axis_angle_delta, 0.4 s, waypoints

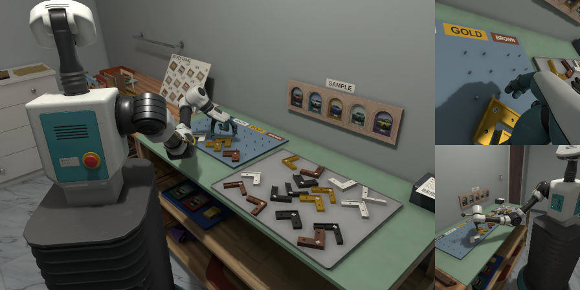R 549 -412 61, -1 -2 -100, -15 -99 2, 83, tips 15 -2 124, 24 96 125, 6 96 125, -10 41 65, -22 39 60. Base. Camera -848 -360 754, 88 -1 -47, -5 -100 -6

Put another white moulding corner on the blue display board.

position: 0.2 0.1 -0.1; gripper: 8.3; thumb: 0.0 -0.1 0.0; index: 0.0 0.0 0.0; middle: 0.0 0.0 0.0; ring: 0.0 -0.1 0.0; little: 0.0 0.0 -0.1
base: -1.5 -1.1 -1.0
